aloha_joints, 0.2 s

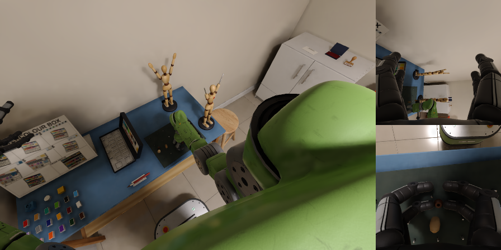R joints 6 3 32 40 147 102 52, 456 -243 749, -17 0 -99, 0 100 0, 13, tips 18 -15 131, 18 15 131, -18 15 130, -18 -15 130. L joints 34 -23 94 41 99 -90 125, 615 278 1247, 80 -57 -19, -3 -35 94, 126, tips 19 74 147, 18 -74 146, -18 -74 147, -18 74 147. Torso joints 810. Base. Head -33 57. Camera 92 -37 1643, 45 -29 -84, -54 -84 0
[0.594, -0.405, 1.634, 0.714, 1.722, -1.578, 2.178, 1.00, 0.019, 0.074, 0.147, 0.018, -0.074, 0.146, -0.018, -0.074, 0.147, -0.018, 0.074, 0.147, 0.109, 0.047, 0.564, 0.700, 2.566, 1.785, 0.910, 0.11, 0.018, -0.015, 0.131, 0.018, 0.015, 0.131, -0.018, 0.015, 0.130, -0.018, -0.015, 0.130, 0.810, 0.000, 0.000, 0.000, -0.573, 0.998]

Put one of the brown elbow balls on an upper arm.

[0.594, -0.405, 1.635, 0.714, 1.722, -1.578, 2.178, 1.00, 0.019, 0.075, 0.147, 0.018, -0.074, 0.146, -0.018, -0.074, 0.147, -0.018, 0.074, 0.147, 0.109, 0.047, 0.563, 0.700, 2.565, 1.785, 0.910, 0.07, 0.018, -0.014, 0.129, 0.018, 0.011, 0.129, -0.018, 0.011, 0.129, -0.018, -0.012, 0.128, 0.810, 0.000, 0.000, 0.000, -0.571, 0.998]
